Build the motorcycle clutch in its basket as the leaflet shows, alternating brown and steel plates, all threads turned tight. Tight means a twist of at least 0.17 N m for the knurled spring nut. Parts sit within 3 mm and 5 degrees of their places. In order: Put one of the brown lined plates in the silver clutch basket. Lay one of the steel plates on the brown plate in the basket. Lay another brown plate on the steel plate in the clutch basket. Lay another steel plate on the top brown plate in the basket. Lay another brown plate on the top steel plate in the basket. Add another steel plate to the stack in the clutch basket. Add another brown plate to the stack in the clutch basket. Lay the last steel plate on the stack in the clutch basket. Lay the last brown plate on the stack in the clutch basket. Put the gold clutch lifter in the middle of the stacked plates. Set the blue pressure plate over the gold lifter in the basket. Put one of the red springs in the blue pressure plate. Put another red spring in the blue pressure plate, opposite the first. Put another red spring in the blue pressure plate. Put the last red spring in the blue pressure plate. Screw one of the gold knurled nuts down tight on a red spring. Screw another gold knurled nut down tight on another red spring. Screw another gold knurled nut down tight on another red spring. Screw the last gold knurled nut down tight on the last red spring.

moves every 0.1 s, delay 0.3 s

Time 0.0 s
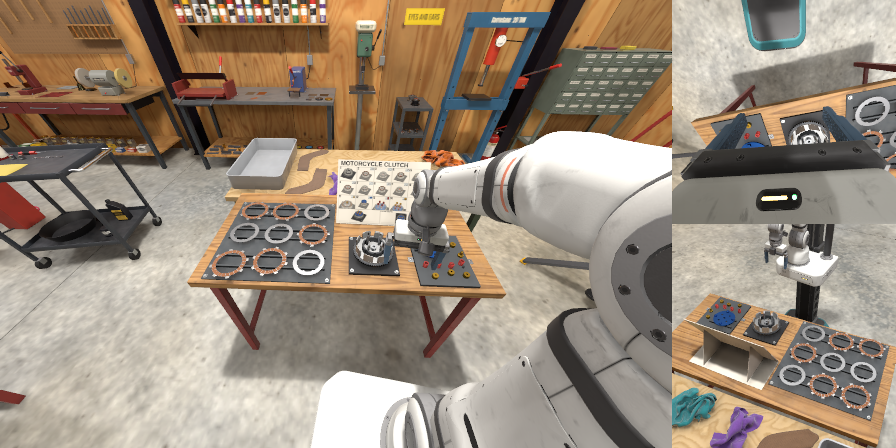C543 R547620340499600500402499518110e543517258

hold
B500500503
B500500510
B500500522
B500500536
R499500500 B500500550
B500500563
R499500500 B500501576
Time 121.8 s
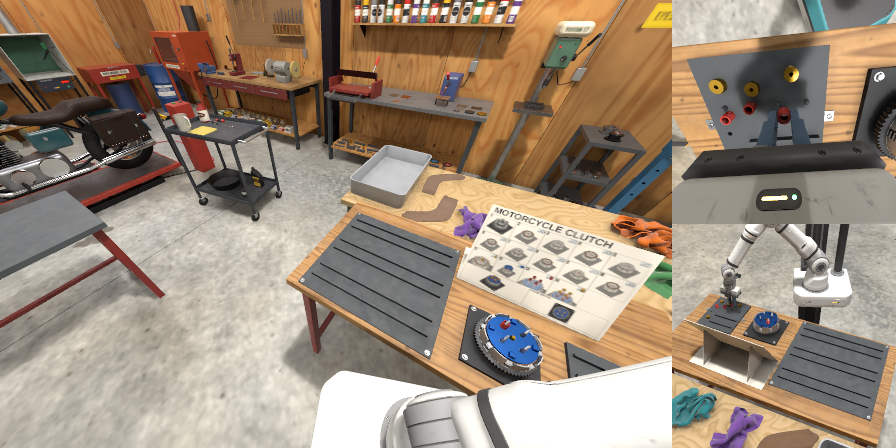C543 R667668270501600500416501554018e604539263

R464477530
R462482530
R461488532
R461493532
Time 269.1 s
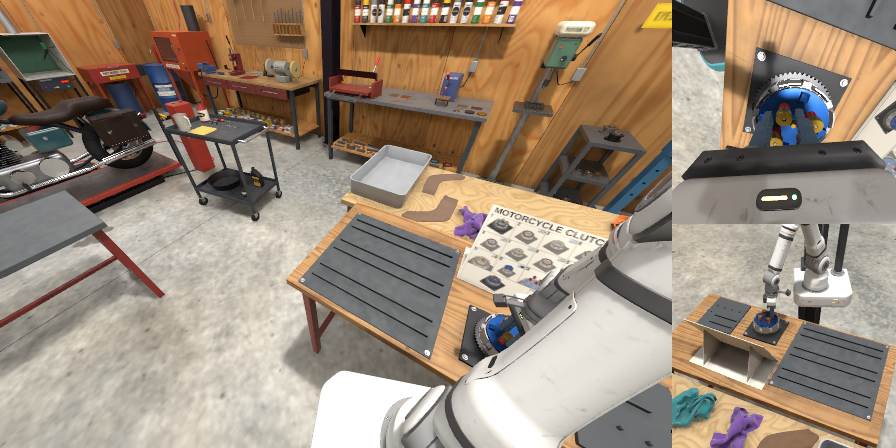C543 R616660310500600500498500600032e574525278

R500499500500440500500
R500500500500440500500
R500500500500440500500
R500500500500440500500
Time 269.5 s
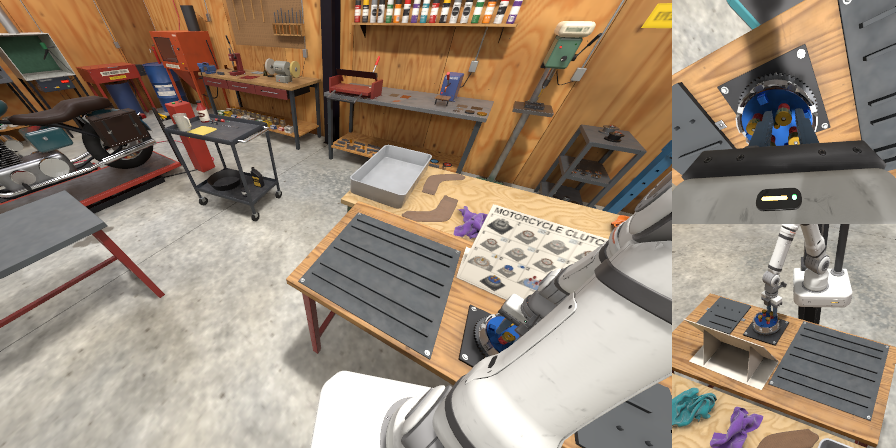C543 R616660310500600500416500554032e574525278

R500500500500440500500
R500500500499440500500
R500500500499440500500
R500500500500439501500
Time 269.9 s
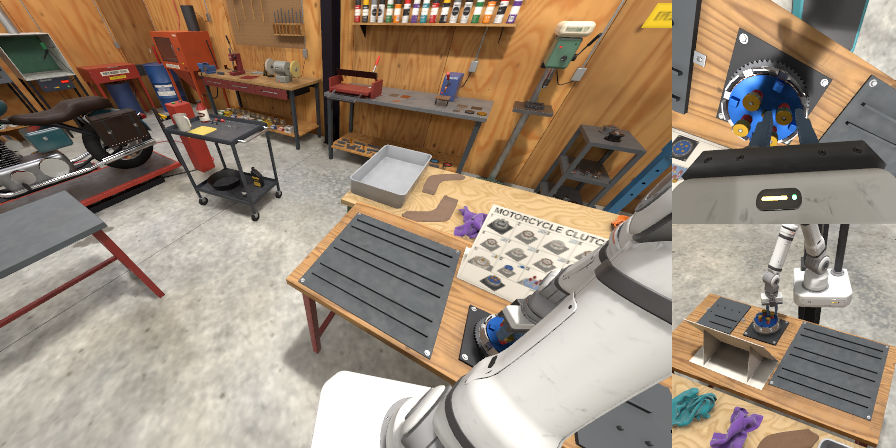C543 R616660310500600500402500481032e574525278

R500500500500439501500
R500500500500444500468
R500500500500464500500
hold
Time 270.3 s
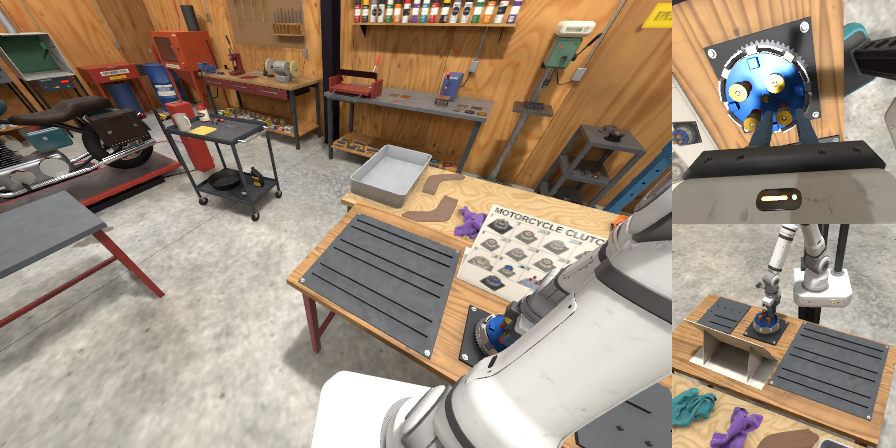C543 R616660310500600500452500412032e574525279

hold
hold
hold
R501499500500524500500
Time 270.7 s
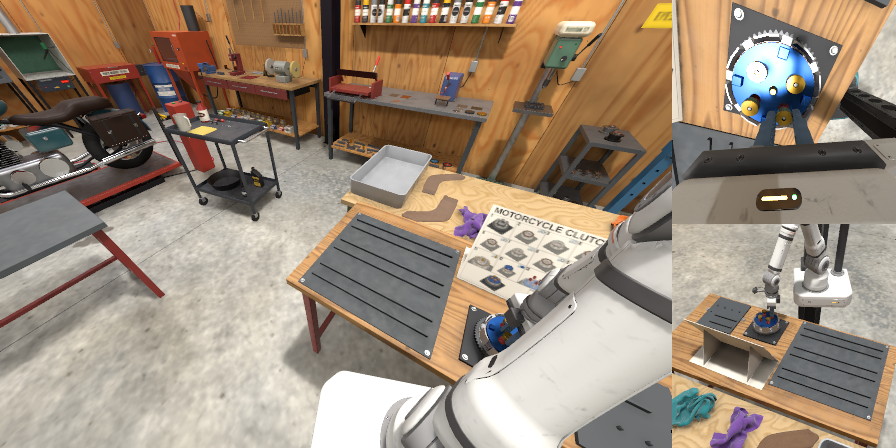C543 R616661310500600500482500402023e574525279

R501499500500548499500
R501499500500560499500
R501499500500561499500
R501500500500560499500
R500500500500560499500
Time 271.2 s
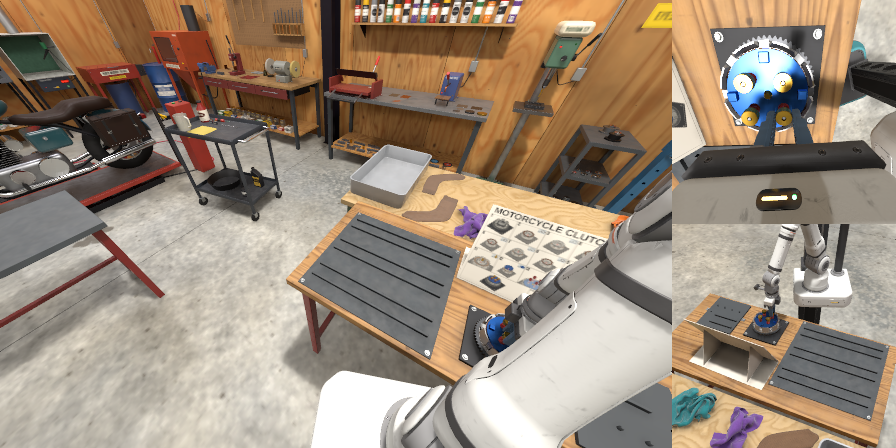C543 R616661310500600500433500426023e574525278

R500500500500560499500
R500500500500560499500
R500500500500560499500
R500500500500561499500
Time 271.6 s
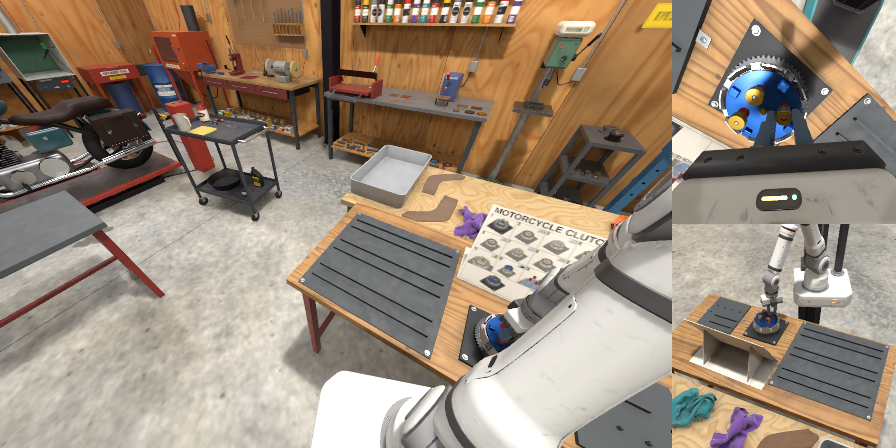C543 R616661310500600500400500503023e574525279

R500500500500561499500
R499500500500560499500
R499500500500560499500
R499500500500560500500
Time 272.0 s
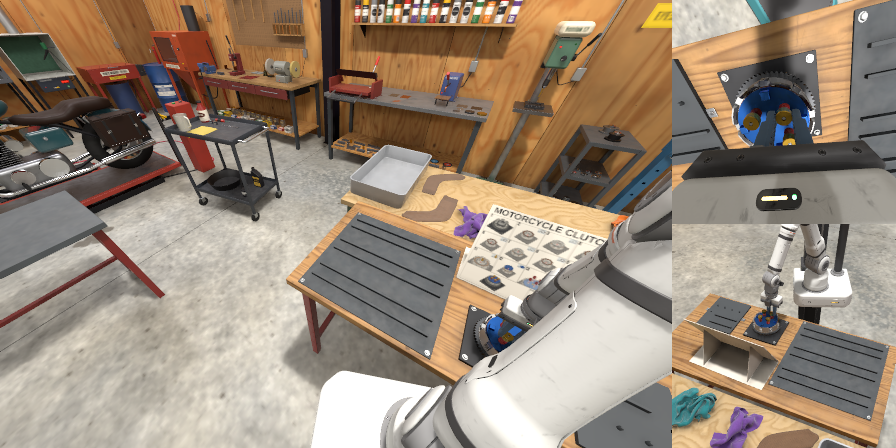C543 R616661310500600500439500579023e574525279

R499500500500560500500
R499500501500560500500
R499500501500560499500
R499500501500560499500
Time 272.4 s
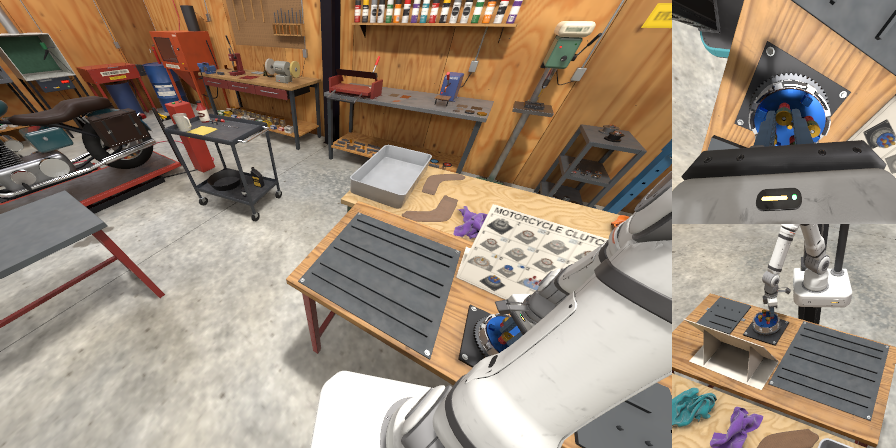C543 R616661310500600500521500598023e574525279

R499500501500560500500
R499500501501561500500
R499500501501561499500
R500500501500560499500
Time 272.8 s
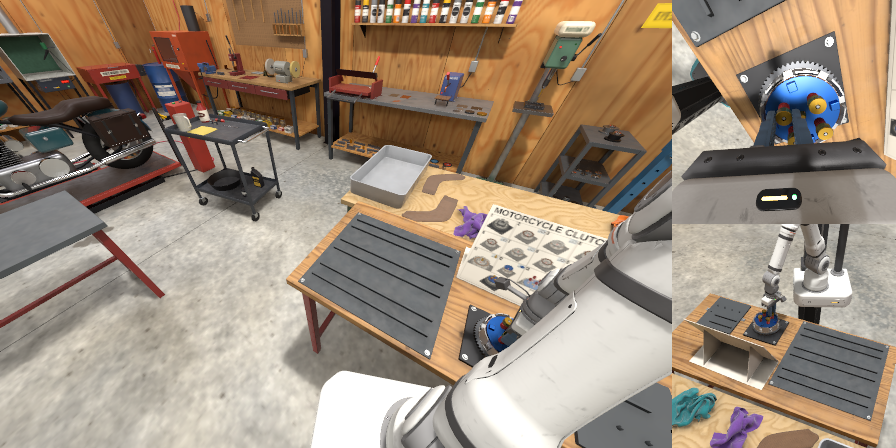C543 R616661310500600499588500547023e574525279

R500500501500560500500
R500500501501556500510
R500500501501536499509
R500500501500514499500
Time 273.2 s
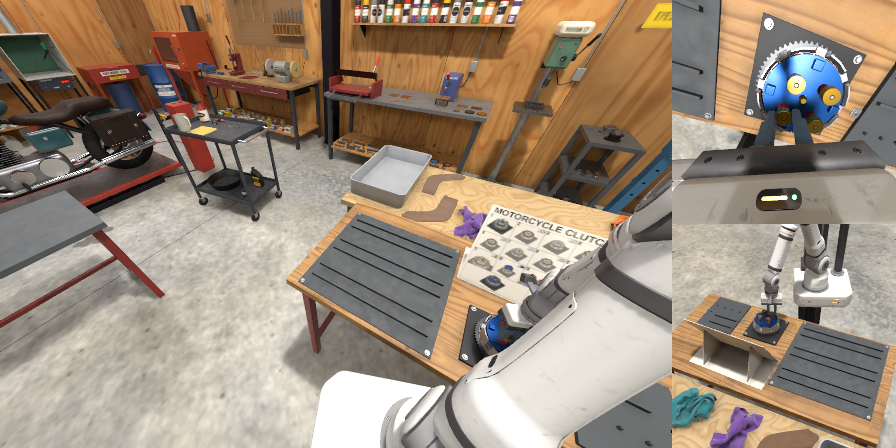C543 R616661310500600500588500453023e574525279

hold
R500500500500496500500
R500499500500476501500
R500499500500454501500
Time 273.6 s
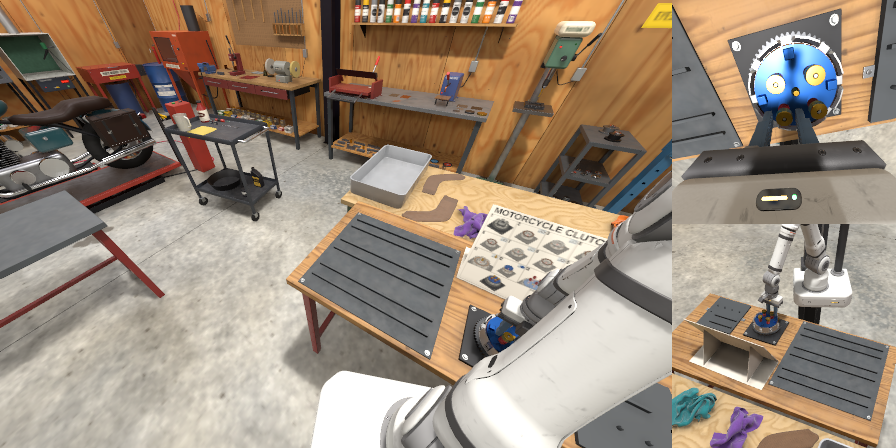C543 R616661310500600500576500435032e574525279

R500500500500442500500
R500500500500440500500
R500500500500440500500
R500500500500440501500
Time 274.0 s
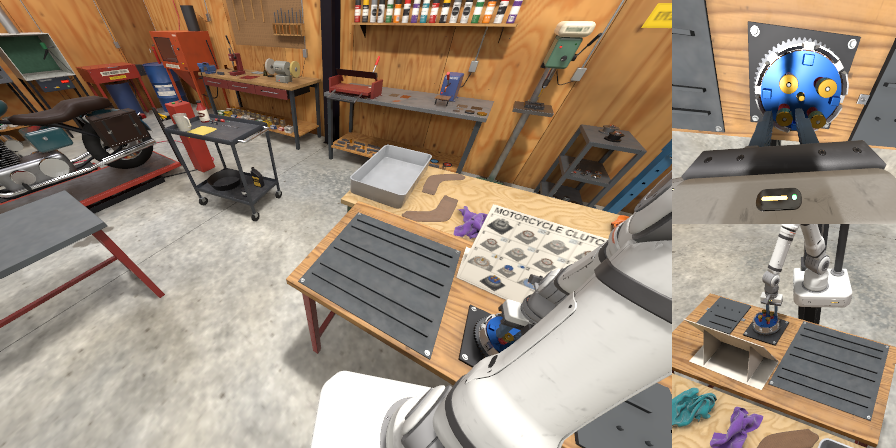C543 R616661310500600500599500484032e574525279

R500500500500439501500
R500500500500439500500
R500500500500440500500
R500500500500440500500
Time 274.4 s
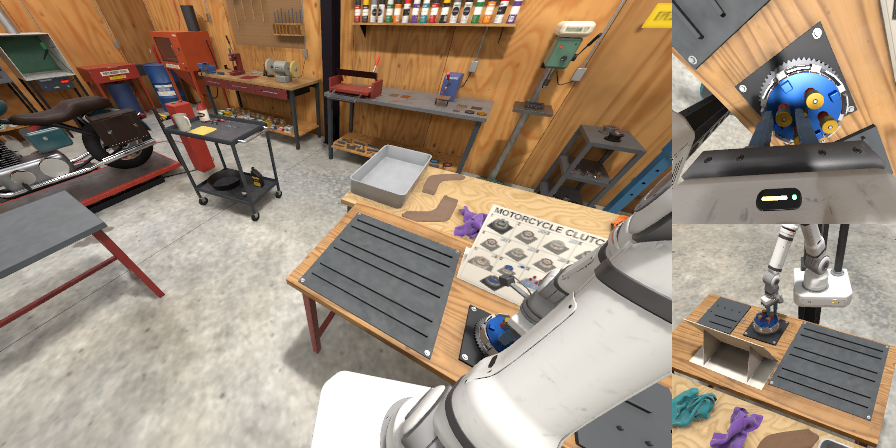C543 R616661310500600500575500566032e574525279

R500500500500440501500
R500500500500440501500
R500499500500440500500
R500499500500440500500
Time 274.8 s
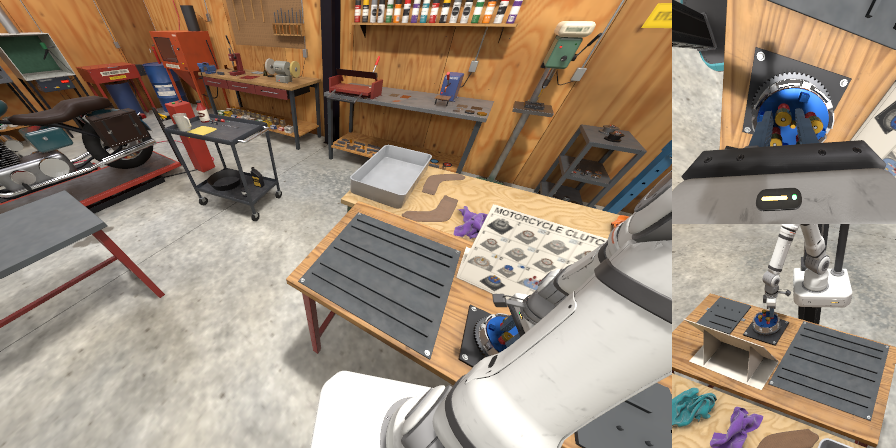C543 R616661310500600500487500599032e574525279

R500500500500440500500
R500500500500440500500
R500500499500440500500
R500500499500440500500
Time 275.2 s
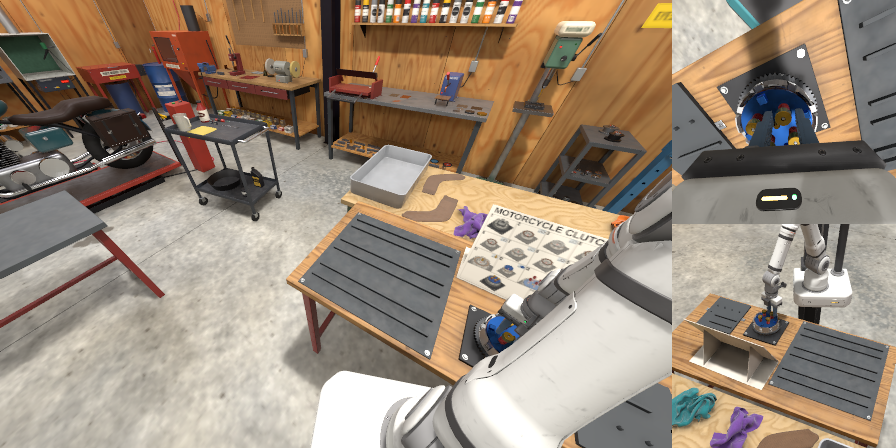C543 R616661310500600500422500563032e574525279

R500500500500440500500
R500500500499440500500
R500500500499439500500
R500500500500439500500
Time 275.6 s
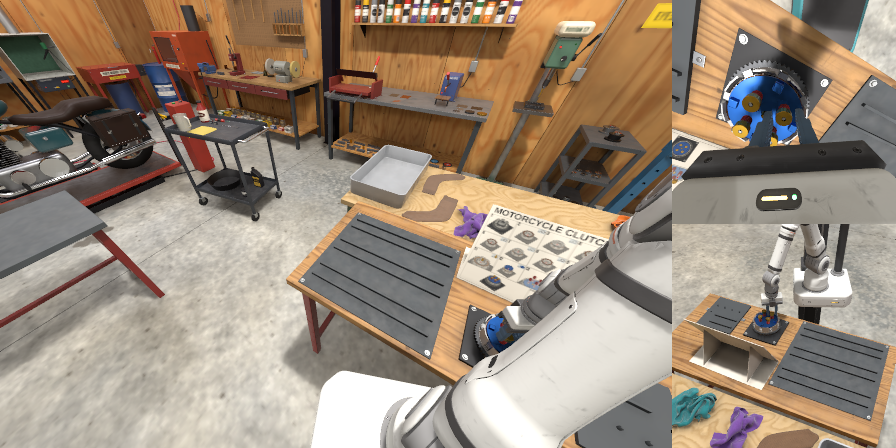C543 R616661310500600500402500481032e574525278

R500500500500440501500
R500499500500444501468
R500499500500464500500
R500500500
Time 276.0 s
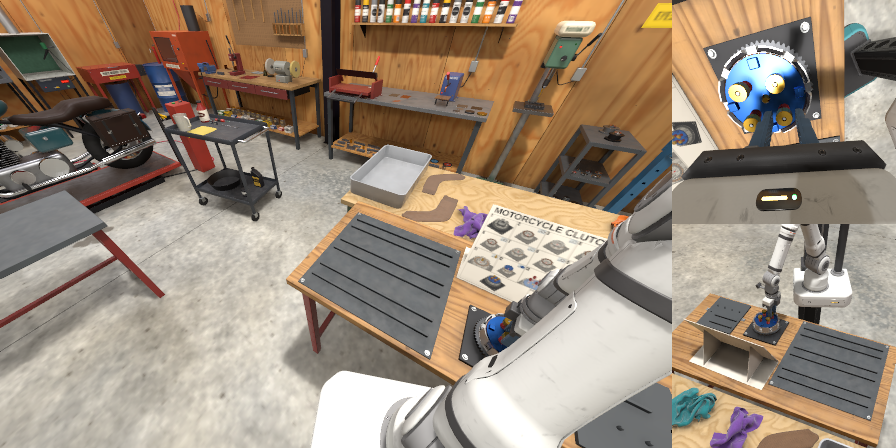C543 R616661310500600500452500412032e574525279

hold
R500500501500500500500
hold
hold
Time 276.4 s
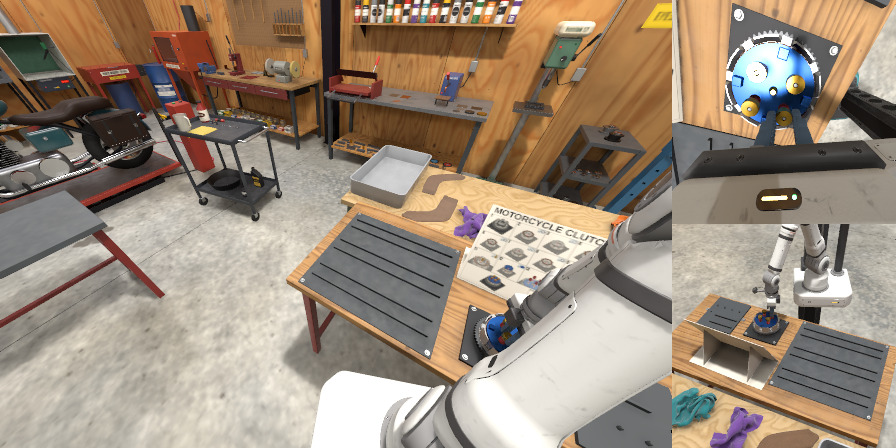C543 R616661310500600500482500402023e574525279

R500500501500524500500
R500500500500548500500
R500500500500560500500
R500500500500561499500
R500500500500560499500
R500500500500560500500
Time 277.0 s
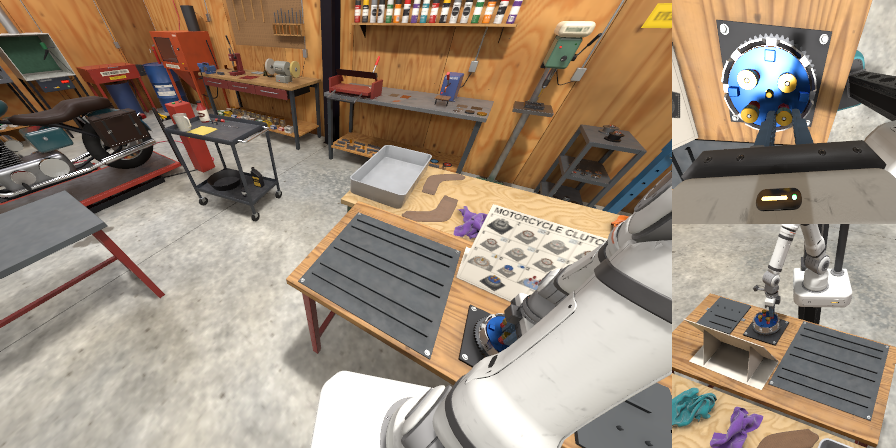C543 R616661310500600500442500419023e574525278

R500500500500560500500
R500500500500560500500
R500500500500561499500
R500500500500561499500
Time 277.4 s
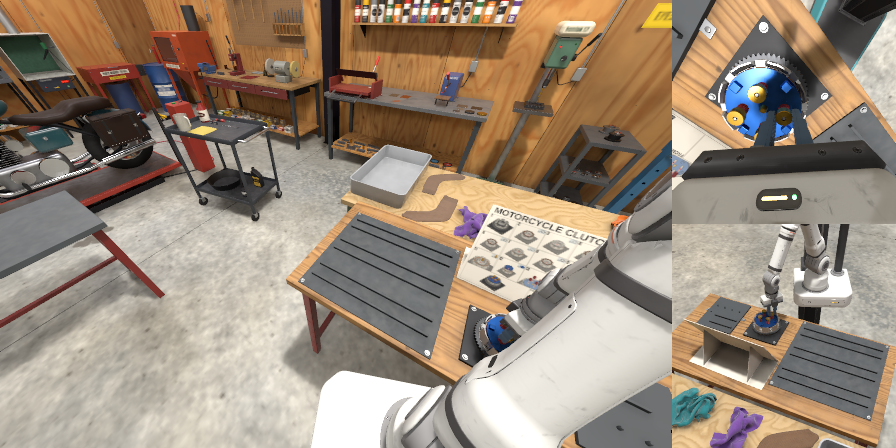C543 R616661310500600500400500492023e574525279

R500500500500560499500
R500500500500560500500
R500500500500560499500
R499500500500560499500
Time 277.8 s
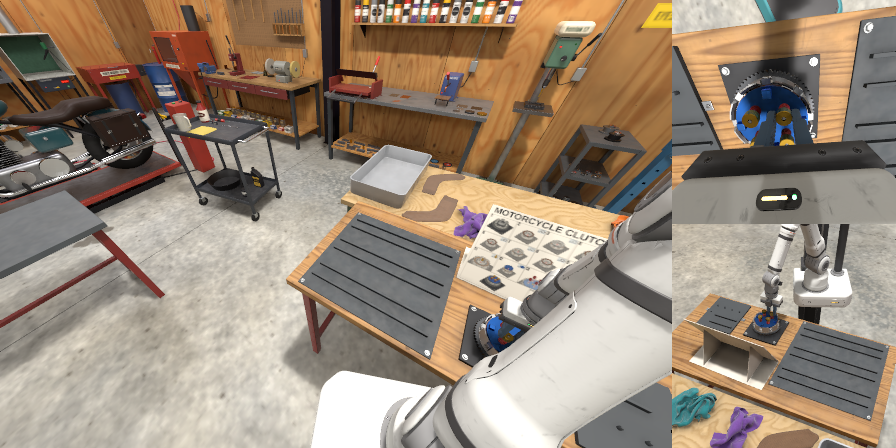C543 R616661310500600500438500579023e574525279

R499500501500560500500
R499500501500560500500
R499500501500560500500
R499500501500560500500
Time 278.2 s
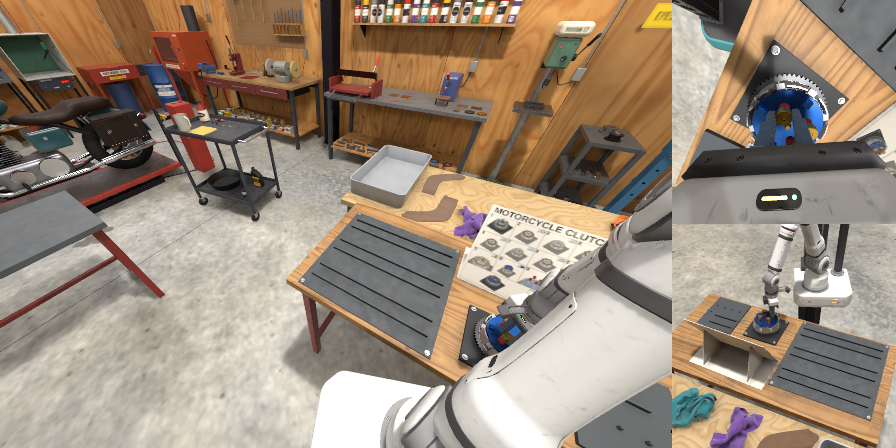C543 R616661310500600500510500600023e574525279

R500500501500561500500
R500500501500561499500
R500500501500560499500
R500500501500560499500
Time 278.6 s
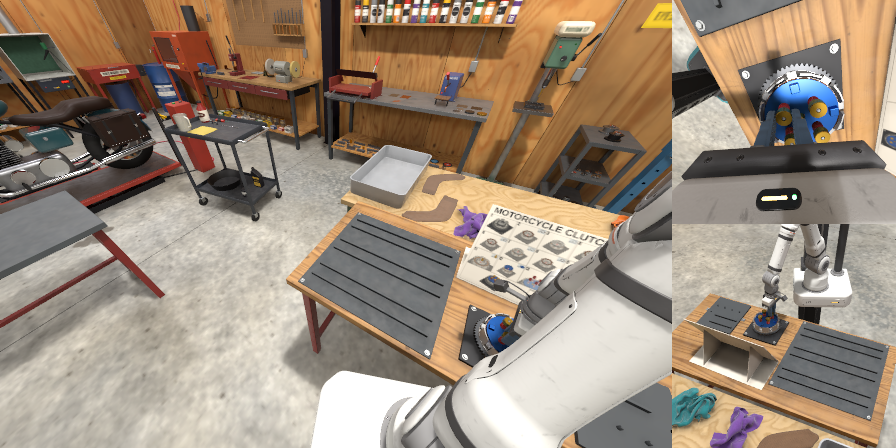C543 R616661310500600500582500557023e574525279

R500500501501560499500
R500500501500556499510
R500500501500536500509
R500500501500514500500
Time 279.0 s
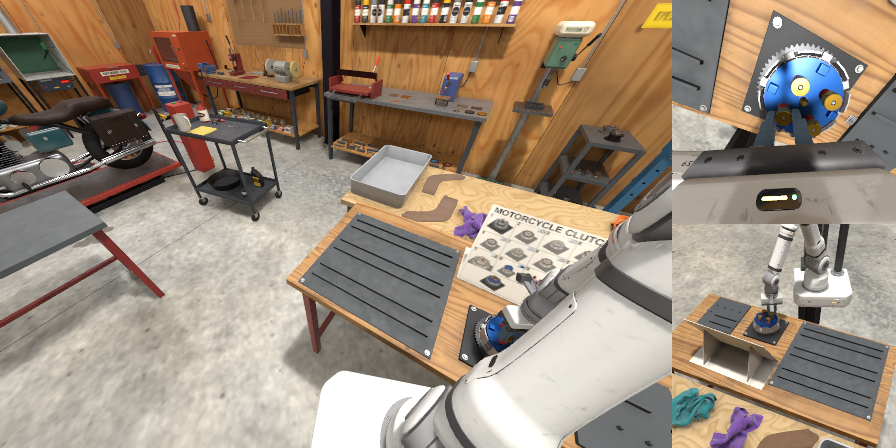C543 R616661310500600500596500473023e574525279

hold
R500500500500496499500
R500500500500476500500
R500500500500454500500
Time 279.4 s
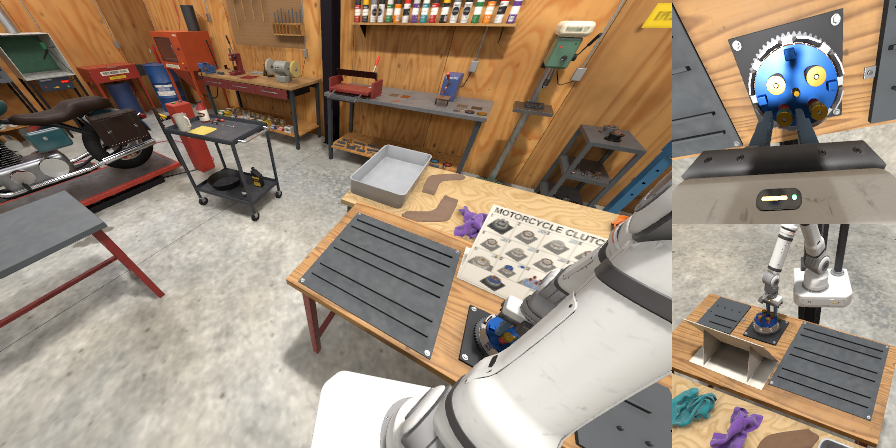C543 R616661310500600500576500435032e574525279

R500500500500442500500
R500500500500440500500
R500500500500440501500
R500500500500440501500
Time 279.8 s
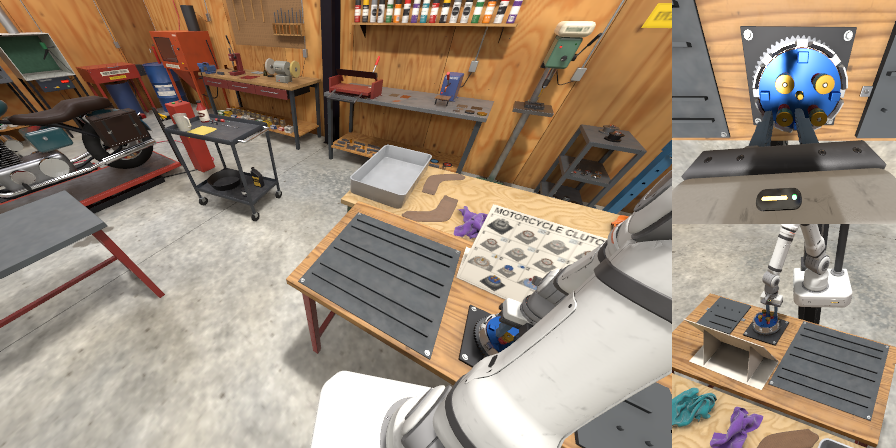C543 R616661310500600500596500474032e574525279

R500500500500440501500
R500499500500440500500
R500499500500440500500
R500500499500439500500
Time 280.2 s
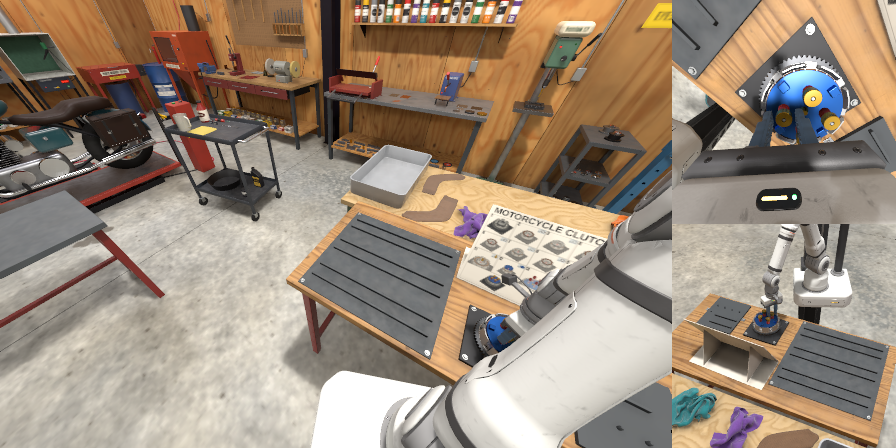C543 R616661310500600500582500557032e574526279

R500500500500439501500
R500500500500440501500
R500500500500440500500
R500500500500440500500
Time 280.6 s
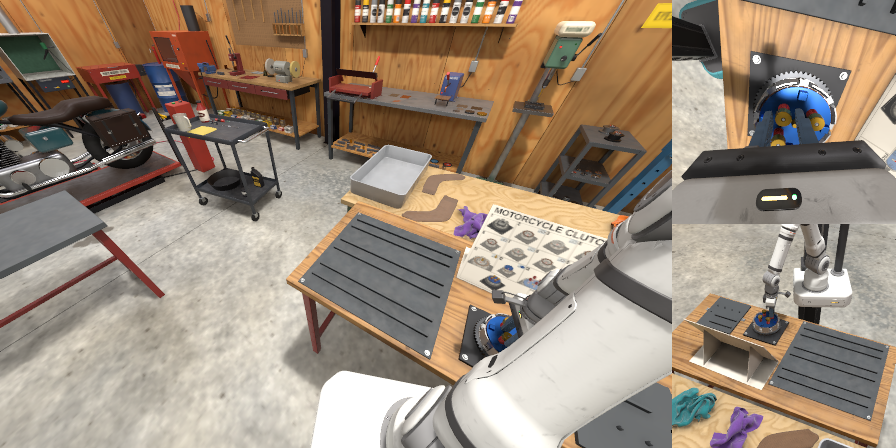C543 R616661310500600500509500600032e574525279

R500500500500440500500
R500500500500440500500
R500500500500440500500
R500499500500440500500
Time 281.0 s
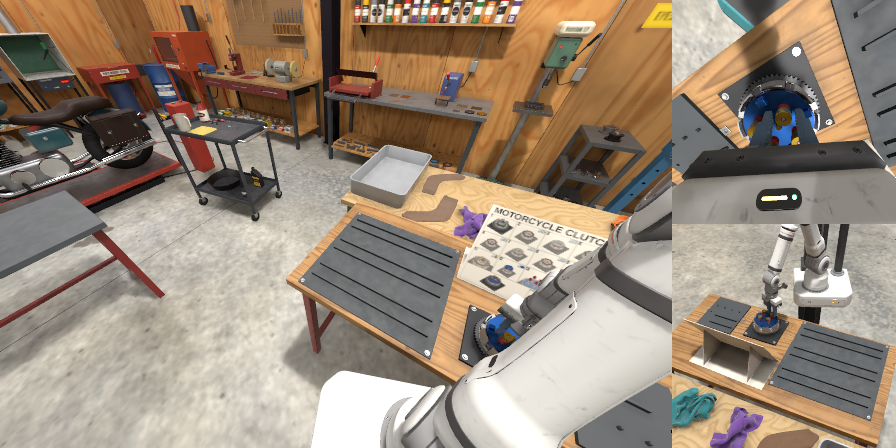C543 R616661310500600500422500563032e574525279

R500500500499440500500
R500500500499440500500
R500500500500440501500
R500500500500440501500
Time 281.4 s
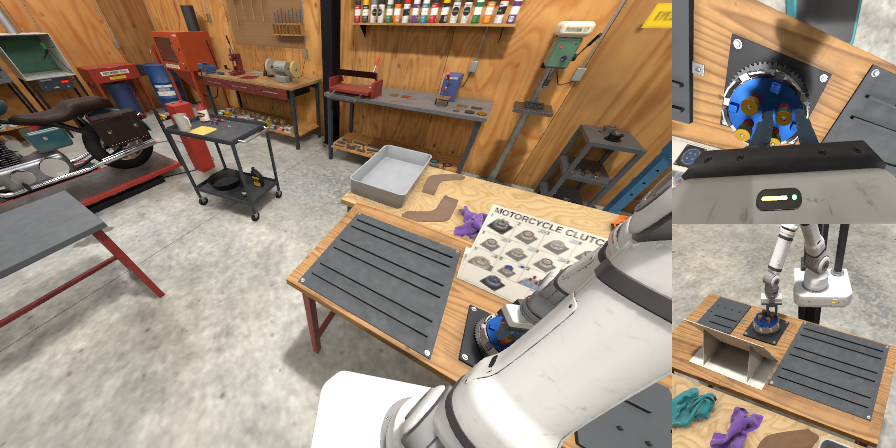C543 R616661310500600500402500481032e574525279

R500500499500440500500
R500500500500443500469
R500499500500464500500
R500500500500486500500
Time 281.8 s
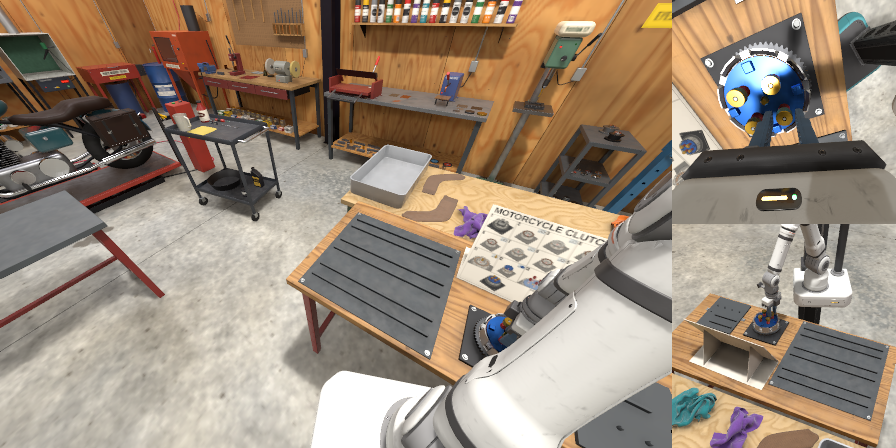C543 R616661310500600500451500413032e574526279

R500500500
hold
hold
hold
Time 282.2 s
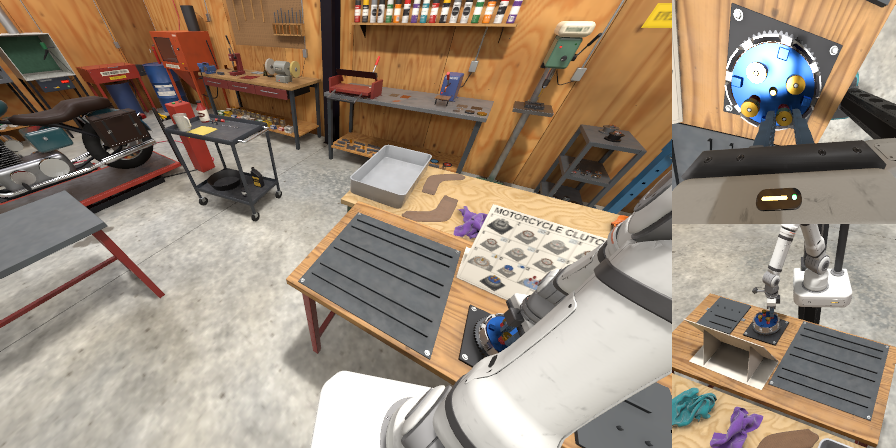C543 R616661310500600500482500402023e574525279

hold
R500500501500524500500
R500500501500548500500
R500500500500560500500
R500500500500561499500
R500500500500561499500
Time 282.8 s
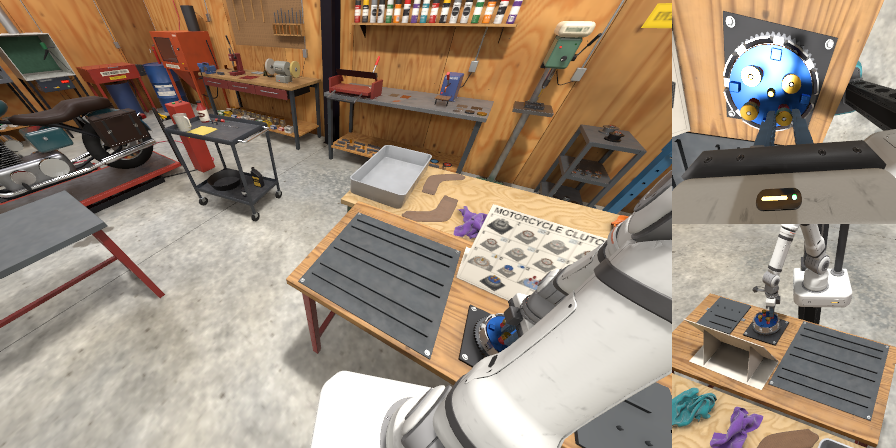C543 R616661310500600500452500412023e574525279

R500500500500560499500
R500500500500560500500
R500500500500559500500
R500500500500559499500
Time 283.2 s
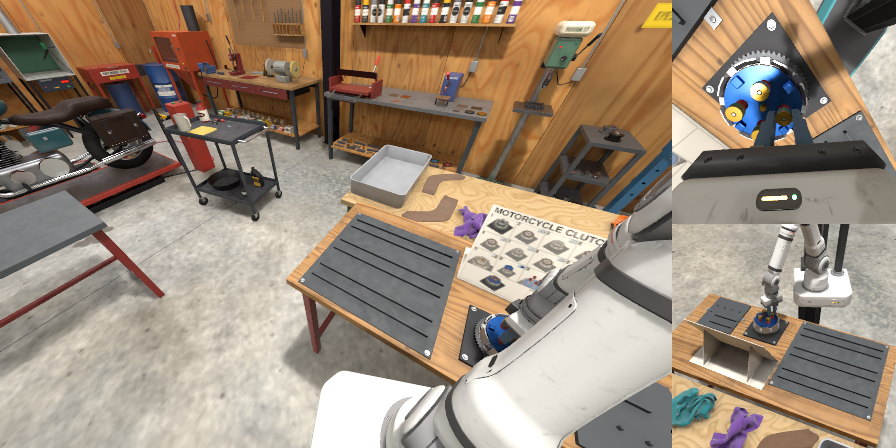C543 R616661310500600500402500481023e574525279

R500500500500560499500
R500500500500560499500
R500500500500560500500
R500500500500560500500
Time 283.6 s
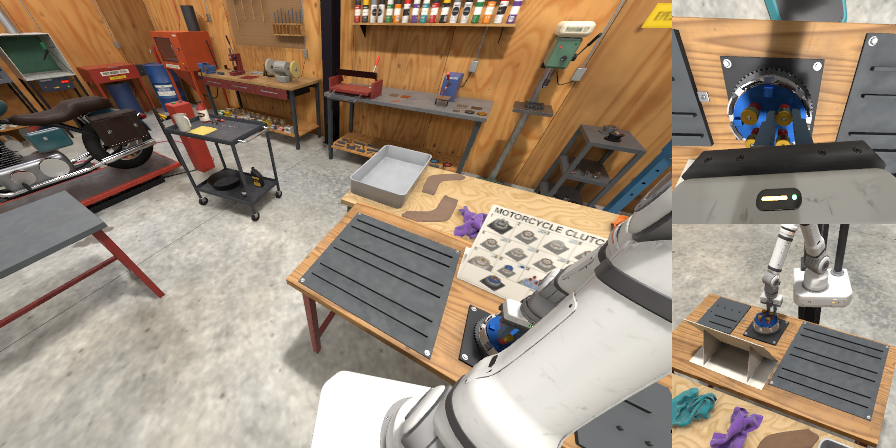C543 R616661310500600500429500571023e574526279

R500500500500560499500
R500500501500560499500
R499500501500560500500
R499500501500560500500
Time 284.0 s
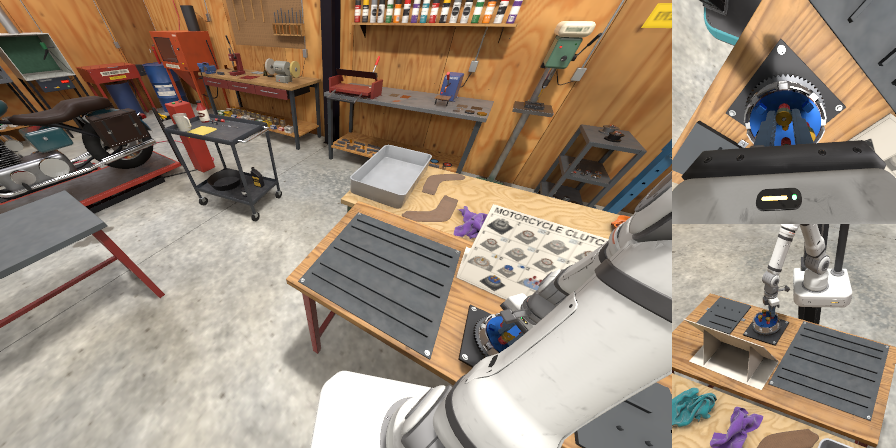C543 R616661310500600500497500600023e574526279

R500500501500558500500
R500500501500547500500
R500500501500533500500
R500500501500518500500
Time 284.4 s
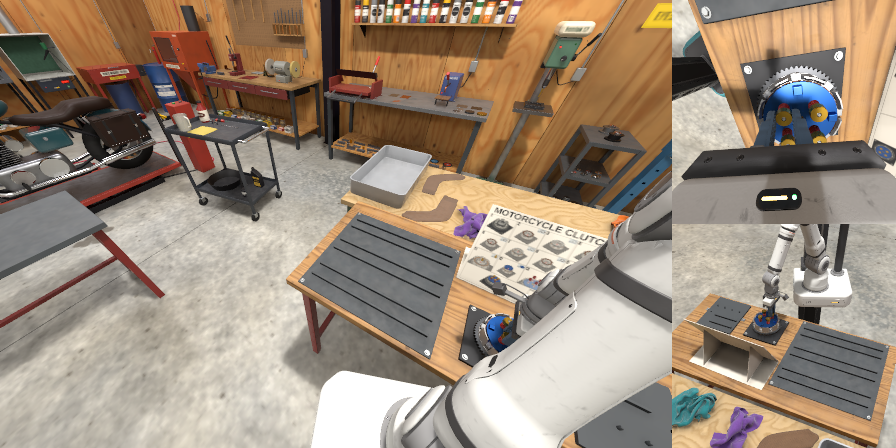C543 R616661310500600500574500567023e574526279

hold
hold
hold
R500500501500500500512
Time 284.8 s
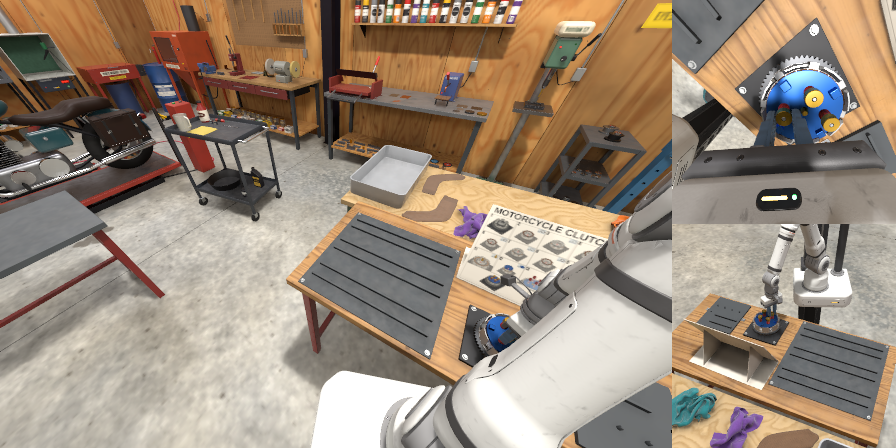C543 R616661310500600500591500542023e575526279

hold
hold
hold
hold
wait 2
